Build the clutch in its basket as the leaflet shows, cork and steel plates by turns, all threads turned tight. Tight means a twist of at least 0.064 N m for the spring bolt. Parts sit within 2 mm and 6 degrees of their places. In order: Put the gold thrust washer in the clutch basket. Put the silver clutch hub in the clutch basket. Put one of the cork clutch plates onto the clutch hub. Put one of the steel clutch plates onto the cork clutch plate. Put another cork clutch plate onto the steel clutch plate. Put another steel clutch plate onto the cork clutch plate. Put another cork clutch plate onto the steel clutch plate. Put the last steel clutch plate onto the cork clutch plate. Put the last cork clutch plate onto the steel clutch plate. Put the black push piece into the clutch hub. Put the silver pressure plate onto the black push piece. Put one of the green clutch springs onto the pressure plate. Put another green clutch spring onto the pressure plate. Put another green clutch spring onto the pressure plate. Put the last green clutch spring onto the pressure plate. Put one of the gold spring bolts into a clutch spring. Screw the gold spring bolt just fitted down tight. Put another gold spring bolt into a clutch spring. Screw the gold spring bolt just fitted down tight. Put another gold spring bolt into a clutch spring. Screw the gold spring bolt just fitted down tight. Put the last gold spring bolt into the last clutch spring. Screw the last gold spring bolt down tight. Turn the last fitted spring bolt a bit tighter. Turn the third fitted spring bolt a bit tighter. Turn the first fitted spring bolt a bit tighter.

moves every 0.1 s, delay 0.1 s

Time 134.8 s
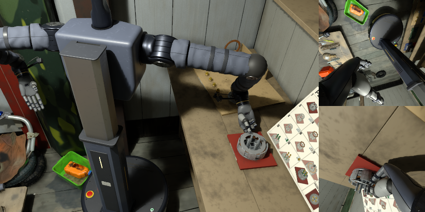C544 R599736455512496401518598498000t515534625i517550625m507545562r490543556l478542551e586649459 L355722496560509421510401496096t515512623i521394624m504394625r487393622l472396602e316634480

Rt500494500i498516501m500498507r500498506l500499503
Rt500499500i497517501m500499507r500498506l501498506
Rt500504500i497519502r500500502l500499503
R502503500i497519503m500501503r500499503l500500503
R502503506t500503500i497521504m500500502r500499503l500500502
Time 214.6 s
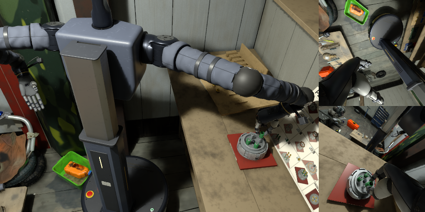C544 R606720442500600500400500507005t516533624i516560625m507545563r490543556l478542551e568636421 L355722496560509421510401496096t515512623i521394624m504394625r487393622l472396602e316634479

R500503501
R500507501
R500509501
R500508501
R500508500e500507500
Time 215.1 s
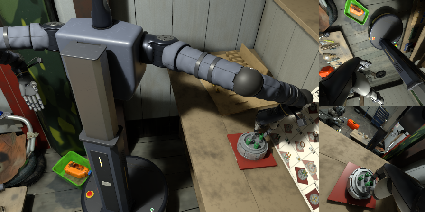C544 R606724443500600500400500507005t516533624i516560625m507545563r490543556l478542551e569637422 L355722496560509421510401496096t515512623i521394624m504394625r487393622l472396602e316634479

R500510500e501507501
R500512500
R500512500
R500509500
R500504500
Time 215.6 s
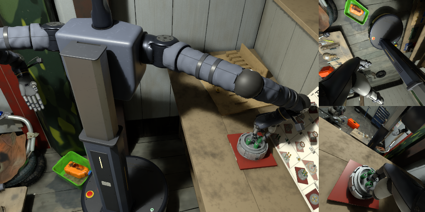C544 R606730443500600500400500507005t516533624i516560625m507545563r490543556l478542551e570640423 L355722496560509421510401496096t515512623i521394624m504394625r487393622l472396602e316634479

hold
hold
Rt500505499i501495499
Rt500501500i500499500
Rt500498500i500501500
Rt500497500i500503500
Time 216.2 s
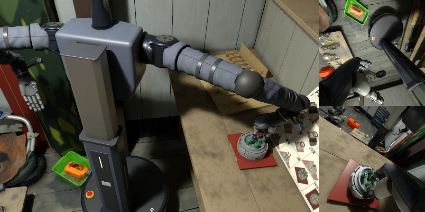C544 R606730443500600500400500507006t516531624i516561625m507545563r490543556l478542551e570640423 L355722496560509421510401496096t515512623i521394624m504394625r487393622l472396602e316634479

Rt500497500i499504500
hold
Ri499504500
Ri500504500
Ri500504500
hold
R500495500i499504501
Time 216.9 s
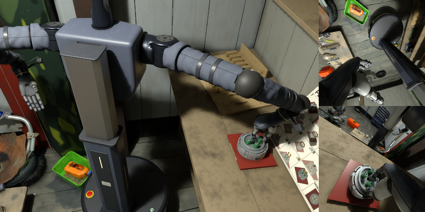C544 R606730443500600500400500507010t516528624i516563624m507545563r490543556l478542551e570640423 L355722496560509421510401496096t515512623i521394624m504394625r487393622l472396602e316634479

R500486500i499504501
R500480500m500499502r500499502l500499501
R499477500t500499500m500499506r500499504l500499504
R500482500m500499508r500497504l500499503
R500492500t499499500m500500507r500499505l501499505
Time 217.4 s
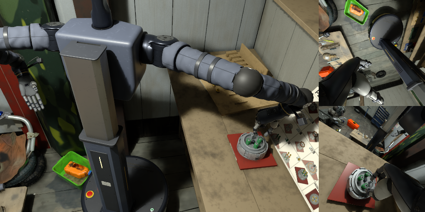C544 R606720442500600500400500507012t516528624i515567625m507543568r490541559l478540554e568636421 L355722496560509421510401496096t515512623i521394624m504394625r487393622l472396602e316634479

R500499500500500500500i500499500m500500505
Rr500500502l500500503
Rm499500502r500500502l500500502
R499500507500501500500t500497500i500502500r500500502
R496501519500502500500r500500502e501504501
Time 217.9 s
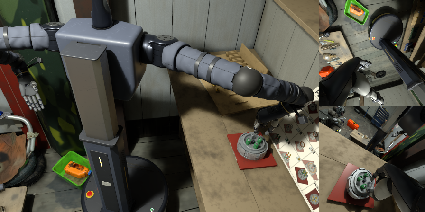C544 R606720444500600500400500508013t515527624i515567625m506543574r490540564l478540558e568636421 L355722496560509421510401496096t515512623i521394624m504394625r487393622l472396602e316634479

R493501533500504500500r500500502l501500501
R491501545500505500500
R490502550500506500500
R490502552501507500500l500499501e510507512
R489501553501507500500e510508513
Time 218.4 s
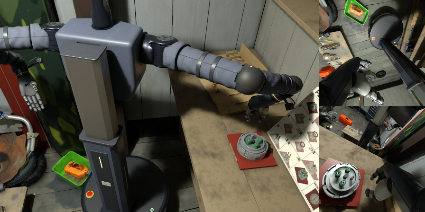C544 R601721468500600500402500518016t515525624i515569625m506543574r490540566l479539559e572638425 L355722496560509421510401497096t515512623i521394624m504394625r487393622l472396602e316634479

R489501553500506500500e512504518
R489502553500506500500e513505520
R489502553501507500500
R490501553501507500500
R489501553501507500500
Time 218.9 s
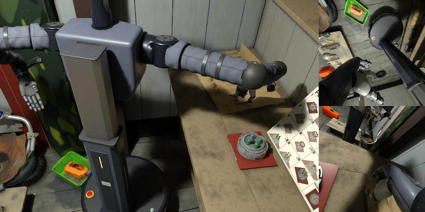C544 R595722497500600499405500530016t515525624i515569625m506543574r490540566l479539560e579640437 L355722496560509421510401496096t515512623i521394624m504394625r487393622l472396602e316634479

R489502553501507500500
R489502552500506500500
R489501553501506500500
R490501553501507500500
R490502552500507500500
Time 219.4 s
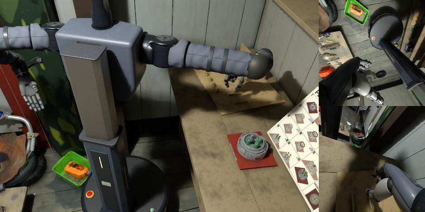C544 R589723527500600500409500542016t515525624i515569625m506543574r490540566l479539560e585643455 L355722496560509421510401496096t515512623i521394624m504394625r487393622l472396602e316634479

R489502552500506499500
R489502553501506499500
R489501553501507500500e503503539
R489501552501507500500
R490501553501507499500
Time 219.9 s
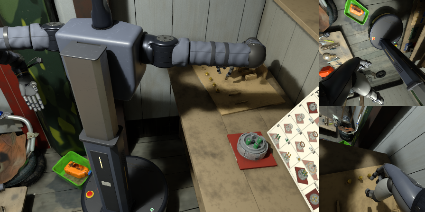C544 R584724554500600499415500552016t515525624i515569625m506543574r490540566l479539560e587646472 L355722496560509421510401496096t515512623i521394624m504394625r487393622l472396602e316634479

R489502553500506500500
R489501553500506500500
R489502552501507499500
R489502552501507499500
R490501552501506500500
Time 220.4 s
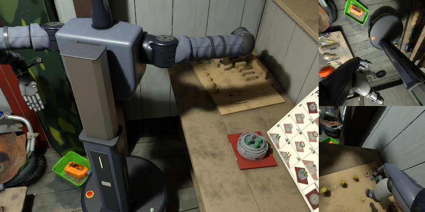C544 R577725586500600499423500564016t515525624i515569625m506543574r490540566l479539560e582650502 L355722496560509421510401496096t515512623i521394624m504394625r487393622l472396602e316634479

R490502550501506500500
R491506540500505499500
R495511526500503499500
R498511512
R500506503
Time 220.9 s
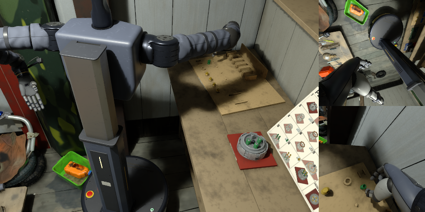C544 R573729605500600499428501569016t515525624i515569625m506543574r490540566l479539560e572655520 L355722496560509421510401497096t515512623i521394624m504394625r487393622l472396602e316634479

hold
hold
hold
R500508499501501500500
R501516499
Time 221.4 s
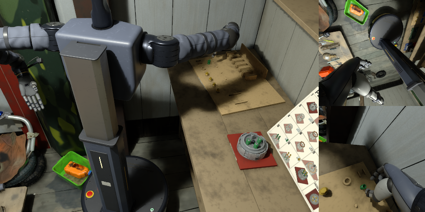C544 R573730605500600500428500570016t515525624i515569625m506543574r490540566l479539560e572656520 L355722496560509421510401496096t515512623i521394624m504394625r487393622l472396602e316634479

R501520499
R500519500
R499517500
R500512500
R500506500
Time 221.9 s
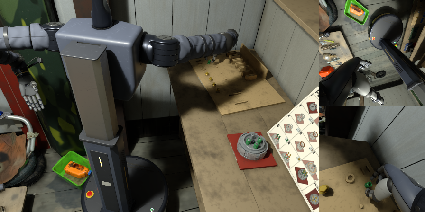C544 R573740605500600500428500570016t515525624i515569625m506543574r490540566l479539560e568662522 L355722496560509421510401496096t515512623i521394624m504394625r487393622l472396602e316634479

hold
hold
Rt500504500i500496500
hold
R500500500t500504500i500495500
Rt500504500i500495500
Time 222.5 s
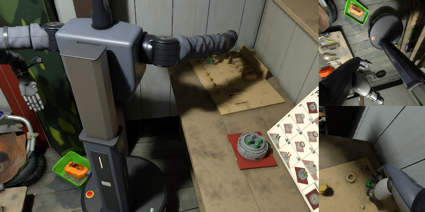C544 R573740605500600501428500570011t515528624i515565625m506543574r490540566l479539560e568662522 L355722496560509421510401496096t515512623i521394624m504394625r487393622l472396602e316634479

Ri500495500
Rt500503500i500495500
Rt500504500i501495500
Rt500501499i500498499
Rt501505499i501494498m500500499r500500499l500501498
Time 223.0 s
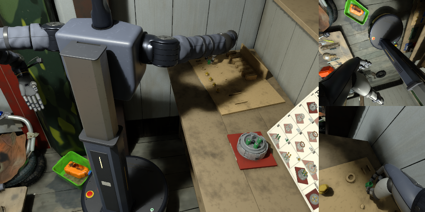C544 R573740605500600501428500570006t515531624i516560626m506543574r490540566l479539560e568662522 L355722496560509421510401496096t515512623i521394624m504394625r487393622l472396602e316634479

Rt501510497i501490496m500500497r500500497l501500497
R500499500t501512497i502490497l501501497
R500492500i502490497m500500497r500500497l501501497
R500483500t501512497m500500497r500500497
R500480500m500500497l500500498
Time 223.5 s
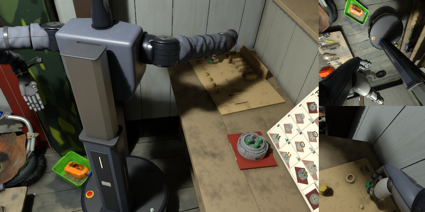C544 R573737605500600501428500570004t515532624i516559625m506544570r490540562l479540556e570660521 L355722496560509421510401496096t515512623i521394624m504394625r487393622l472396602e316634479

R500482499m500500497r500500497l500500498
R500488500
R500496500m500500497r500501497l500501498
hold
Rt502511497m500500497r500501498l500501498
R501500498
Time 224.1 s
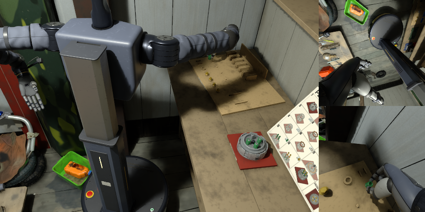C544 R573732605500600501428500570004t515532624i516560625m506544565r490541558l478541552e572657519 L355722496560509421510401496096t515512623i521394624m504394625r487393622l472396602e316634479

R505499488501501501500e510495488
R512497476502503503500m500501499r500501499e518492473
R517496464503504504500
R520496455504505505500
R520496450504505505500
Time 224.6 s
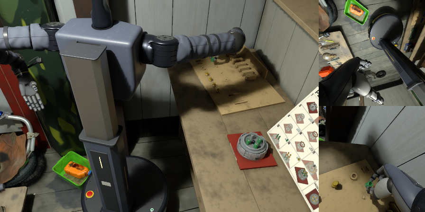C544 R579730593496600504432494573005t515532624i516560625m506545563r490542556l478541551e581654502 L355722496560509421510401497096t515512623i521394624m504394625r487393622l472396602e316634479

R518495449504505505500
R515494449503506506500
R513494448502506506500
R510495447502506505500
R507494447502506504500
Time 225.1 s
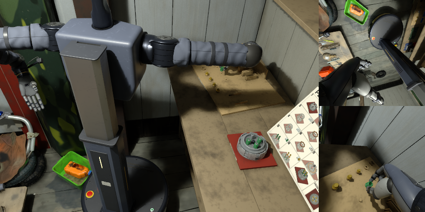C544 R587727564487599512442483579005t515532624i516560625m506545563r490542556l478541551e587649472 L355722496560509421510401496096t515512623i521394624m504394625r487393622l472396602e316634479

R503493447501506504500
R500493447500507504500
R498494447499507503500
R497494447499507502500
R496493448499508502500t503511497r499501499e483482456
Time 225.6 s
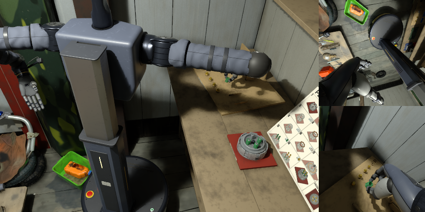C544 R588724537484598515453479586005t515532624i516560625m506545563r490542556l478541551e584641450 L355722496560509421510401496096t515512623i521394624m504394625r487393622l472396602e316634479

R496493447498508502500e479483456
R496493448497508501500e477483460
R497494448497508500500e475482463
R499494447497509500500e473482466
R501495447496509500500e471482468
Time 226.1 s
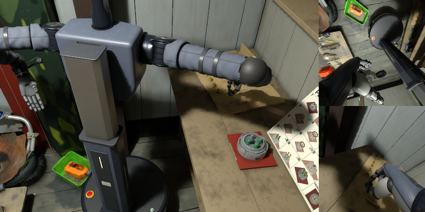C544 R586720505485598514469482593005t517532624i516560625m506545563r490543556l478541551e569629423 L355722496560509421510401496096t515512623i521394624m504394625r487393622l472396602e316634479

R504495448495510499500
R507495449495510498500
R510496448495510497500
R513496449495510497500e474489482
R515496450495510497500
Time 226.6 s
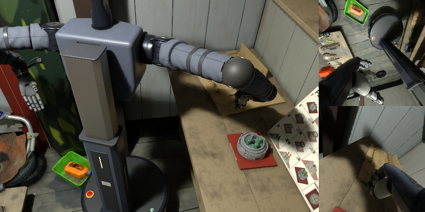C544 R590717475491599508488491599005t517532624i516560625m506545563r490543556l478541551e553620410 L355722496560509421510401496096t515512623i521394624m504394625r487393622l472396602e316634479

R516497451495511496500
R518497452495511496500
R517499457496509496500
R512508472497506497500
R506516486498503499500
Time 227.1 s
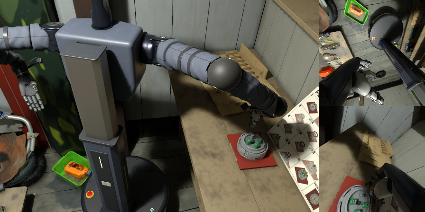C544 R599716450499600501506499600005t517532624i516560625m506545563r490543556l478541551e545619405 L355722496560509421510401496096t515512623i521394624m504394625r487393622l472396602e316634479

R503512495
hold
hold
hold
hold
